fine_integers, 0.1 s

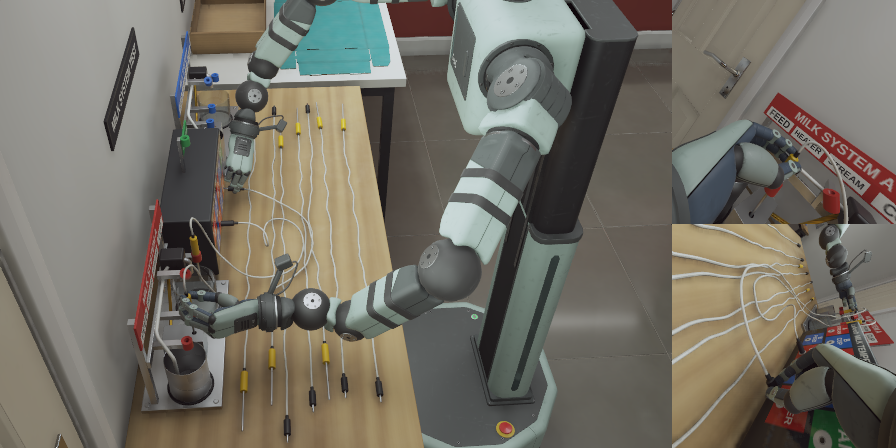R 569 -90 41, 34 -1 -94, 0 100 -1, 0, tips 14 29 104, 13 47 106, 6 37 55, -9 32 49. L 619 339 160, 85 -53 2, -53 -84 -10, 5, tips 14 -31 104, 21 -49 105, 6 -49 106, -9 -37 47. Base. Camera 437 1113 1039, -6 -73 -68, -100 7 1
56938,-9046,4141,-69,27998,-101,4,1387,2924,10430,1342,4718,10559,553,3658,5505,-853,3213,4886,61870,33868,16002,18930,-6453,19759,524,1382,-3119,10383,2076,-4909,10521,552,-4898,10567,-875,-3652,4658,0,0,0

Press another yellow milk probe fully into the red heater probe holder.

57345,-9023,4166,-62,28003,-110,0,1538,4948,9604,1736,2693,9640,546,3648,5534,-854,3205,4884,61764,33733,15480,19060,-6451,19540,0,1682,-6219,8683,1676,-3009,9621,352,-2999,9467,-873,-3656,4650,1,-1,0
